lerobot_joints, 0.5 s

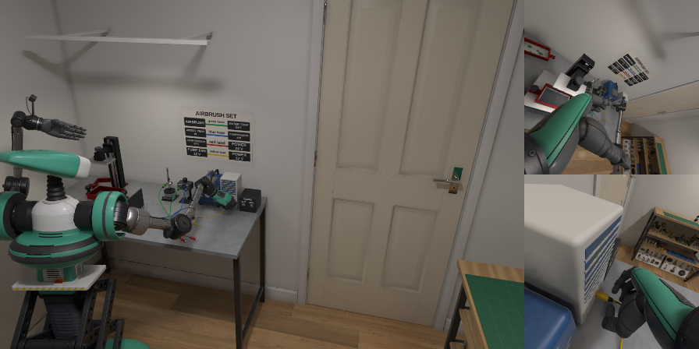R joints 51 44 -11 67 4 -87 98, 606 -608 37, 37 -8 -93, -23 -97 -1, 12, tips 16 28 106, 17 66 108, 6 43 68, -10 41 59, -22 41 54. L joints 95 22 -12 107 90 -98 116, 404 31 548, -24 -96 -15, -89 16 43, 96, tips 15 12 123, 21 -106 124, 4 -106 125, -13 -107 122, -28 -104 102. Torso joints 171. Base. Camera -1251 -783 1097, 91 -1 -42, -1 -100 0
{"right_j1.pos": 51.0, "right_j2.pos": 43.9, "right_j3.pos": -10.7, "right_j4.pos": 67.2, "right_j5.pos": 3.7, "right_j6.pos": -86.7, "right_j7.pos": 98.4, "right_grip.pos": 12, "right_thumb_x.pos": 15.8, "right_thumb_y.pos": 27.8, "right_thumb_z.pos": 106.3, "right_index_x.pos": 17.4, "right_index_y.pos": 65.8, "right_index_z.pos": 107.9, "right_middle_x.pos": 6.2, "right_middle_y.pos": 43.4, "right_middle_z.pos": 68.2, "right_ring_x.pos": -9.8, "right_ring_y.pos": 41.2, "right_ring_z.pos": 58.9, "right_little_x.pos": -21.9, "right_little_y.pos": 40.6, "right_little_z.pos": 54.0, "left_j1.pos": 94.7, "left_j2.pos": 21.9, "left_j3.pos": -11.8, "left_j4.pos": 107.1, "left_j5.pos": 90.0, "left_j6.pos": -97.8, "left_j7.pos": 115.8, "left_grip.pos": 100, "left_thumb_x.pos": 15.1, "left_thumb_y.pos": 12.0, "left_thumb_z.pos": 123.1, "left_index_x.pos": 21.1, "left_index_y.pos": -105.7, "left_index_z.pos": 124.2, "left_middle_x.pos": 4.0, "left_middle_y.pos": -106.2, "left_middle_z.pos": 125.3, "left_ring_x.pos": -12.5, "left_ring_y.pos": -106.9, "left_ring_z.pos": 121.5, "left_little_x.pos": -28.1, "left_little_y.pos": -104.4, "left_little_z.pos": 102.2, "t1.pos": 171.3, "forward.pos": 0.0, "left.pos": 0.0, "turn_left.pos": 0.0}

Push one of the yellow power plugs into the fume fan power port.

{"right_j1.pos": 52.2, "right_j2.pos": 43.1, "right_j3.pos": -11.5, "right_j4.pos": 65.4, "right_j5.pos": 3.1, "right_j6.pos": -86.3, "right_j7.pos": 98.2, "right_grip.pos": 12, "right_thumb_x.pos": 17.0, "right_thumb_y.pos": 28.5, "right_thumb_z.pos": 106.2, "right_index_x.pos": 17.2, "right_index_y.pos": 66.4, "right_index_z.pos": 107.9, "right_middle_x.pos": 6.2, "right_middle_y.pos": 43.5, "right_middle_z.pos": 73.9, "right_ring_x.pos": -9.8, "right_ring_y.pos": 40.4, "right_ring_z.pos": 65.4, "right_little_x.pos": -21.9, "right_little_y.pos": 40.2, "right_little_z.pos": 58.2, "left_j1.pos": 94.7, "left_j2.pos": 21.9, "left_j3.pos": -11.8, "left_j4.pos": 107.1, "left_j5.pos": 90.0, "left_j6.pos": -97.8, "left_j7.pos": 115.9, "left_grip.pos": 100, "left_thumb_x.pos": 15.0, "left_thumb_y.pos": 12.0, "left_thumb_z.pos": 123.1, "left_index_x.pos": 21.1, "left_index_y.pos": -105.6, "left_index_z.pos": 124.2, "left_middle_x.pos": 4.0, "left_middle_y.pos": -106.2, "left_middle_z.pos": 125.3, "left_ring_x.pos": -12.6, "left_ring_y.pos": -106.9, "left_ring_z.pos": 121.5, "left_little_x.pos": -28.1, "left_little_y.pos": -104.4, "left_little_z.pos": 102.2, "t1.pos": 171.3, "forward.pos": 0.2, "left.pos": 0.0, "turn_left.pos": 0.0}
